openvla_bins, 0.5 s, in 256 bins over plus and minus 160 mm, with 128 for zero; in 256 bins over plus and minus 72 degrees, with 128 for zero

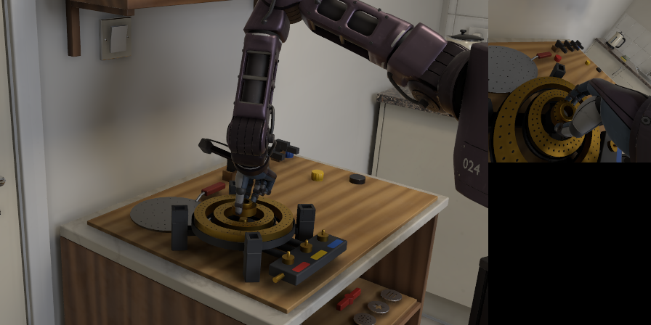R 1 80 1267, -18 90 39, 38 -30 88, 41, tips 13 12 105, 20 65 106, 5 66 105, -9 35 47, -18 35 43. Base. Camera 613, 5 -94 -34

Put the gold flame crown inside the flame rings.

127 137 132 128 128 127 125 127 112 131 129 136 129 128 136 130 128 128 128 128 128 128 128 128 128
